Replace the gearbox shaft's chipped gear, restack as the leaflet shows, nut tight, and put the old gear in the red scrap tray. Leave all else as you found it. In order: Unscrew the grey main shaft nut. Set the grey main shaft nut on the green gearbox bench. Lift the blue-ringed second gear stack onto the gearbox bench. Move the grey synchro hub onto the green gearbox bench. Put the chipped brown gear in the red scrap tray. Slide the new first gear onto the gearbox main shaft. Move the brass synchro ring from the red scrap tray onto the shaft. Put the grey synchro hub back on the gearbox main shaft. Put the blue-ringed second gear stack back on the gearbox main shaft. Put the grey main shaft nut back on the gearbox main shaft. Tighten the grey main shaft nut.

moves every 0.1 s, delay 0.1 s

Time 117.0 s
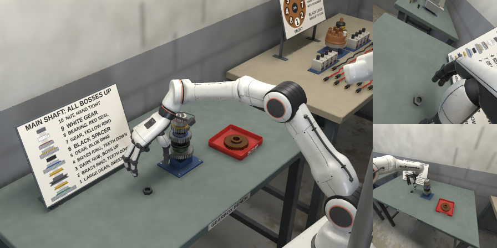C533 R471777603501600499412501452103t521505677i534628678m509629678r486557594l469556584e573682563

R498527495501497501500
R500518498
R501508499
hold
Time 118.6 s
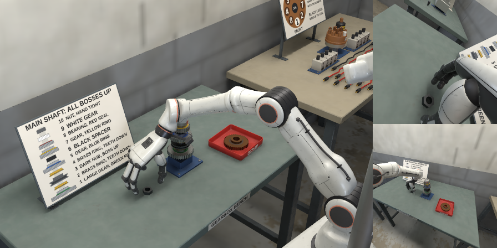C533 R469790601500600500414500448075t522518677i534614678m509614678r486557594l469556584e570685564

R502502500t500509500i500495500m500495500
R502503499t500507500i500495500m500496500
R502503500t500503500
R501503500t500499500i499500500m501500500
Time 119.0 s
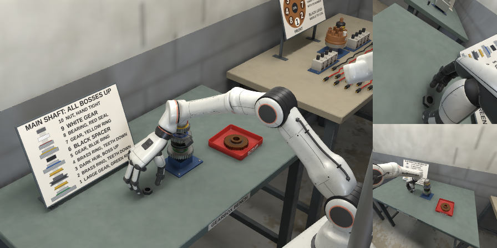C533 R469791601500600500414500448055t522528677i534605678m509605678r486557594l469556584e570686564

R501502500t500507499i499496500m500496500r500500498l501500499
R501502500t500502500i500499500m500499500r499500500l501500501
R502503500t500507499i500497499m500497499r500500499l501500500
R502503500t500498500i501501500m500501500r500500501l500500501
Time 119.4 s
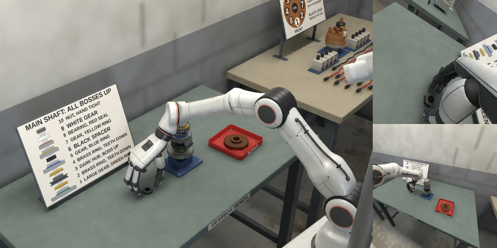C533 R469793601500600500414500448049t522532676i533602678m509602678r486557593l470556584e569686565

R502502500
R501502500
hold
hold
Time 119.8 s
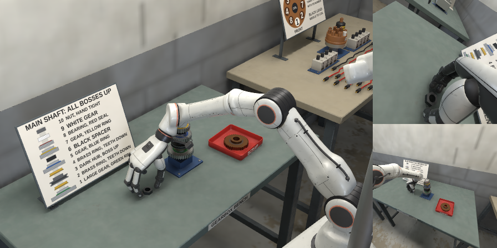C533 R469794601500600500414500448051t522530676i534603678m509603678r486557594l470556585e569687565

hold
Rt500505500i500495500m500495500
Rt500510500i500489500m500489500
Rt500511500i500488500m500488500
Rt500510500i500488500m500488500
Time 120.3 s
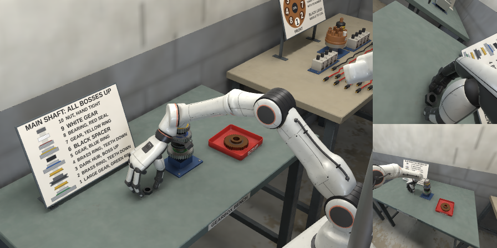C533 R469794601500600500414500448033t522539676i534593678m509593678r486557594l470556585e569687565

Rt500509500i500495500m500495500
Rt500498500i499500500m500500499
Rt500504498i499499499m500498498r500500498l501500499
Rt500509497i499495498m500495498r500500496l501500496
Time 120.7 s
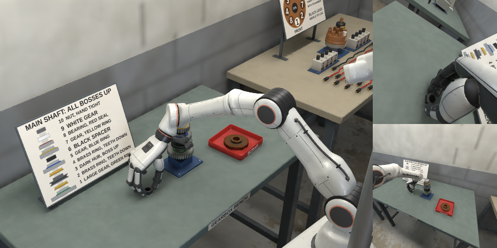C533 R469794601500600500414500448028t522541676i534590678m509590677r486557594l470556584e569687565

Rt501513496i499493498m500493498r500500496
Rr500500496l501501496
Rt501513497m499493498r500500496l501501496
Rr500500496
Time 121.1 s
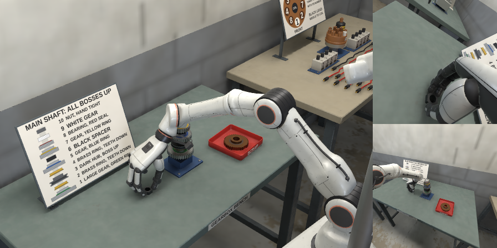C533 R469794601500600500414500448025t522543676i534588677m509590677r486557588l470557579e569687565

R501498499r500501496l500501497
R501496499t500512497r500501496l500501497
R501493500
R502490500r499501496l500501497
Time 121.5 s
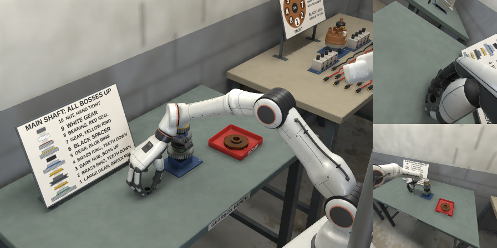C533 R469793601500600500414500448024t522543676i534588677m508590678r486557584l470558575e569686564

R502491500
hold
Rr500502498l500501498
R501499500
hold
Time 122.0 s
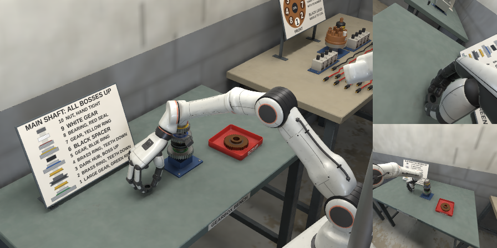C533 R469791601500600500414500448024t522543676i534588677m508590678r486559580l469560572e570686564

R501494500t499511497r499502499
R502488501
R504479503500501500500
R506471507499502500500
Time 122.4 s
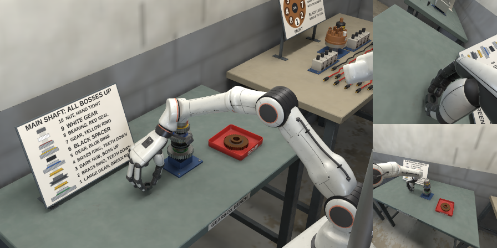C533 R470787601500600500414501449024t521543676i534588677m508590678r485561579l469560572e571684563

R509464512500503500500
R512459517500505500500
R515454521500506500500
R517453524500506500500
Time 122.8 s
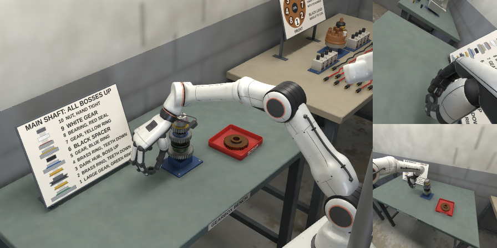C533 R474770608500600500411500455024t521543676i534588677m508590678r485561579l469560572e577679563

R518454525500507500500
R518454526499507500500
R519456526499507499500
R520457528500508499500
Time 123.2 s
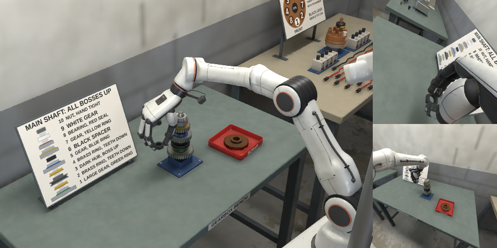C533 R482750620500600500407499464024t521543676i534588677m508590678r485561579l469560572e583675563

R520457529500508499500
R521458530500508500500
R521465530500508500500
R520470528500508499500m500492497
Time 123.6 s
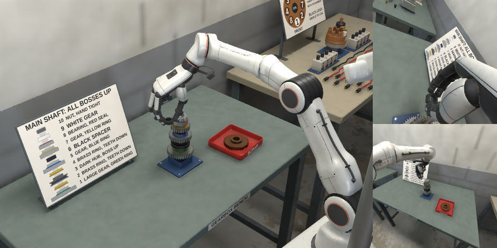C533 R490733633499600500403499476024t521543676i534588677m508590678r485561579l469560572e587674566

R518478524500507499500
R515486521501506499500
R512495517501505500500
R509503512500503500500
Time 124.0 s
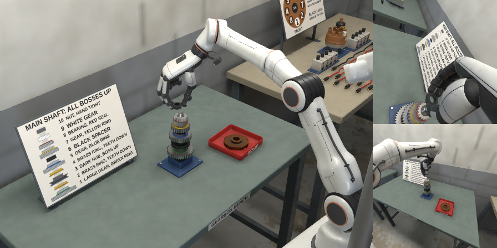C533 R497727642500600500401500486024t521543676i534588677m508590678r485561579l469560572e589676569

R506509507500502500500
R504512503
R503510501
hold
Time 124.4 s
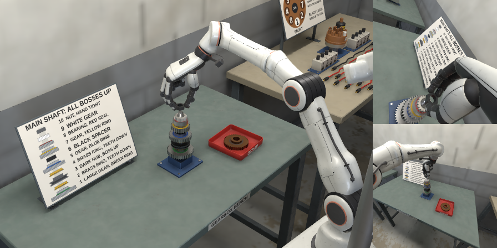C533 R498731644500600500401500488024t521543676i534588677m508590678r485561579l469560572e590676570

R501500499
hold
R501499499
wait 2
R501502499
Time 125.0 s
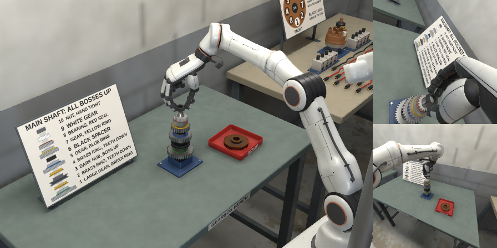C533 R498732644500600500401500488024t521543676i534588677m508590678r485561579l469560572e590676570

R501505499
R501506499
R501506499
R501506499
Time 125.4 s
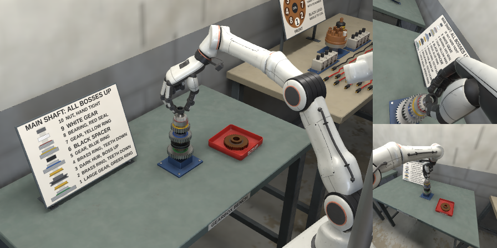C533 R498734644500600500401500488024t521543676i534588677m508589678r485561579l469560572e590675569

R501506500
R501504500
hold
hold
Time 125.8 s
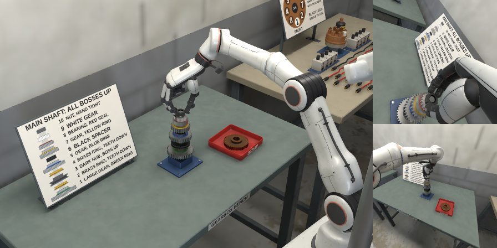C533 R498736644500600500401500487025t522542676i534587677m508588677r485561579l469560572e590675569

R501499500500512500500
R501499500500524500500t498513497
R501499500501531500500
R501499500501533500500
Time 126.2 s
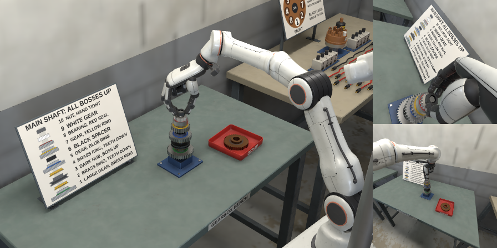C533 R498736644500600499401500517025t521542676i534587677m508588677r485561579l469560572e594669562

R501499500501532500500
R501499500501529500500
R501499500501528500500
R501499500501527499500
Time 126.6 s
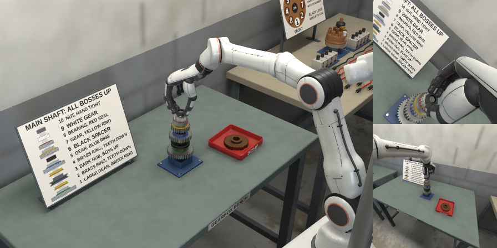C533 R498736644499600499419500559025t521542676i534587677m508589677r485561579l469560572e596664552

R501499499501526499500
R501499500501522500500
R501499500501511500500
R502499500501503499500
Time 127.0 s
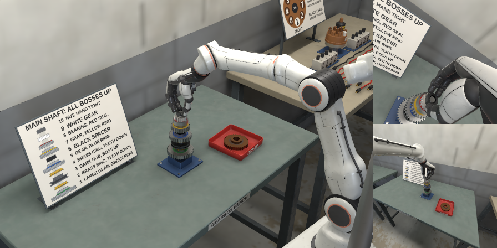C533 R498736644499600500440500580025t521542676i534587677m508589677r485561579l469560572e596663549

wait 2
R502499500t500507499i500498500m500496499
Rt500501500i500499500m500499500
Rt500499500i500501500m500501500
Rt500499500i500502500m500502500
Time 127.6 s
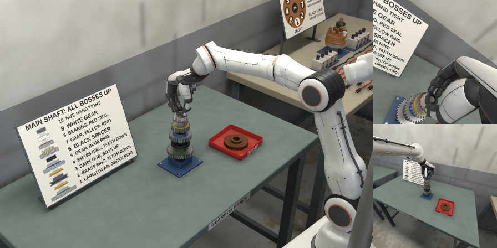C533 R498736644500600500440500580027t521540677i534588678m508590678r485561579l469560572e596663549

Rt500498500i500503500m500502500
Rt500498500i500503500m500503500
Rt500492500i500510500m500508500r500499502l500499502
Rt500491500i500512500m500510500r500497509l501497508
Rt500493500i500509500r500499507l501498505
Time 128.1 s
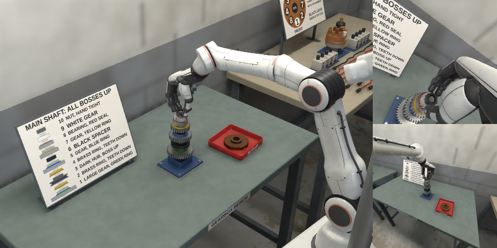C533 R498736644500600500440500580039t521535677i534595678m508596678r485560580l468559573e596663549

Rr500499504l501498508
Rr500500503l501499506
hold
R495499502r500500503
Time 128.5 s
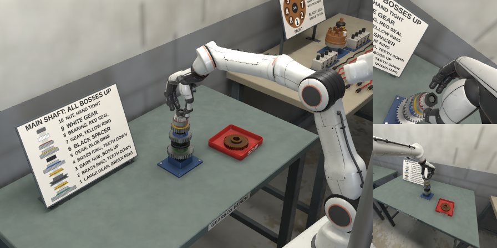C533 R498736644500600500440500580050t521530677i534602678m508602678r486558588l469556582e596663549

R482500508500498500500m501501500r500500503l501499502
R475501512500497500500r500500503
R478501513500497500500
R485499515501497501500t500509499r500499502
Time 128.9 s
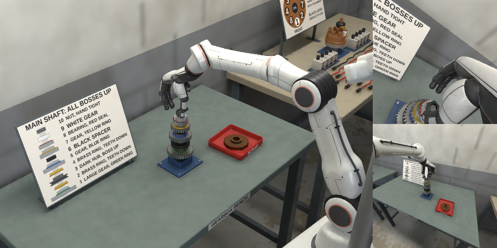C533 R491737647501600499438501578059t523522677i534602678m509602678r486558592l470555585e589668555

R494500519501497501500t497512499
R505499520501497501500t495511499
R514499517500496501500t493506499
R519499510500496501500t493500499
